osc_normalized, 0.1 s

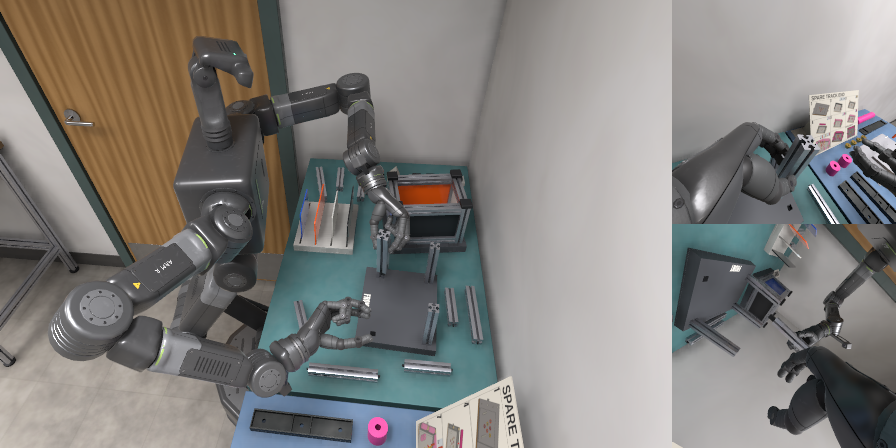R 298 -402 1130, 100 -4 0, 4 100 -1, 43, tips 15 17 124, 24 75 125, 6 76 125, -10 40 66, -22 39 59. L 364 -206 1149, -28 -68 -68, -92 38 0, 20, tips 14 -29 124, 24 -63 126, 6 -64 126, -10 -43 56, -22 -41 50. Base. Camera 236 -886 1904, 2 71 -70, 100 -5 -3

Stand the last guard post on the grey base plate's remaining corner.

[0.000, 0.000, 0.000, 0.000, 0.000, 0.000, 0.09, 0.000, 0.000, 0.000, 0.000, 0.000, 0.000, 0.000, 0.000, 0.000, 0.000, 0.000, 0.000, 0.000, 0.000, 0.000, -0.040, -0.092, -0.130, -0.050, 0.021, 0.059, 0.89, 0.000, 0.000, 0.000, 0.000, 0.000, 0.000, 0.000, 0.000, 0.000, 0.000, 0.000, 0.000, 0.000, 0.000, 0.000, 0.000, 0.000, 0.000]
